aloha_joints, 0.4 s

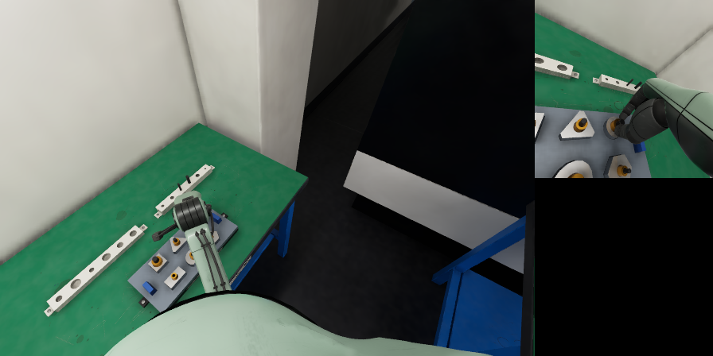R joints -1 4 118 0 -83 0, 587 30 80, 4 0 -100, 100 2 4, 3, tips 19 41 149, 21 73 151, 8 53 81, -13 50 72. Torso joints 664. Base. Camera 100 -31 819, 58 -26 -77, -41 -91 0
[-0.024, 0.072, 2.061, -0.005, -1.452, 0.005, 0.03, 0.019, 0.041, 0.149, 0.021, 0.073, 0.151, 0.008, 0.053, 0.081, -0.013, 0.050, 0.072, 0.664, 0.000, 0.000, 0.000]

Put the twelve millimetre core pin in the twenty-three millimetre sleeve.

[-0.015, 0.152, 2.045, 0.001, -1.517, -0.002, 0.08, 0.019, 0.036, 0.148, 0.020, 0.078, 0.150, 0.008, 0.051, 0.086, -0.013, 0.048, 0.079, 0.664, 0.000, 0.000, 0.000]
